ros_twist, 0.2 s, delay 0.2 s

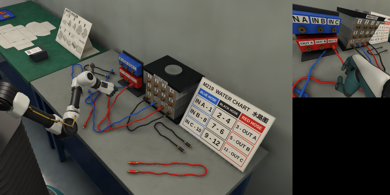R 494 -516 931, 43 2 -90, 6 -100 0, 9, tips 18 29 106, 18 64 107, 7 43 74, -10 40 66, -22 39 59. Base. Camera -837 -871 2010, 77 7 -64, 10 -99 1

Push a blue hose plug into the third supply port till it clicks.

twist: {linear: {x: 0.067, y: 0.195, z: -0.012}, angular: {x: -0.04, y: 0.08, z: 0.67}}
gripper: {position: 0.010}
thumb: {thumb_x: 0.000, thumb_y: 0.000, thumb_z: 0.000}
index: {index_x: 0.000, index_y: 0.000, index_z: 0.000}
middle: {middle_x: 0.000, middle_y: 0.000, middle_z: 0.000}
ring: {ring_x: 0.000, ring_y: 0.000, ring_z: 0.000}
little: {little_x: 0.000, little_y: 0.000, little_z: 0.000}
cmd_vel: {linear: {x: 0.000, y: 0.000}, angular: {z: 0.00}}
